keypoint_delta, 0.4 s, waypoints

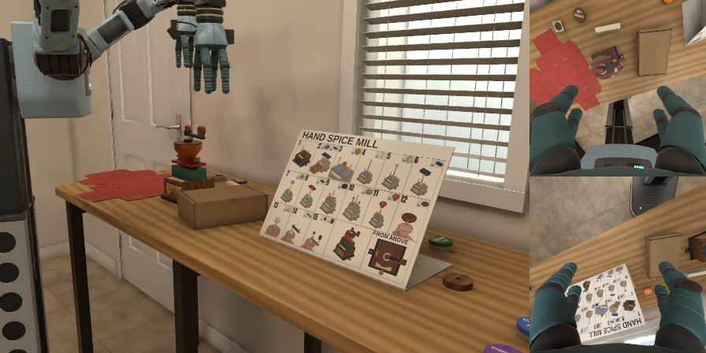R -119 27 1061, 0 100 0, -32 0 95, 108, tips 19 -62 131, 19 62 131, -19 62 131, -19 -62 131. L -229 -32 1448, 0 100 0, 36 0 -93, 105, tips 19 60 131, 19 -61 131, -19 -61 131, -19 61 131. Base. Camera 406, 0 21 98, 100 -1 0

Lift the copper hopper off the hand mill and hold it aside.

R500500502487499534511499463t500524503i500465503m500465503r500535503 L433552562531501566469501434t500482500i500518500m500518500r500482500 B500500500
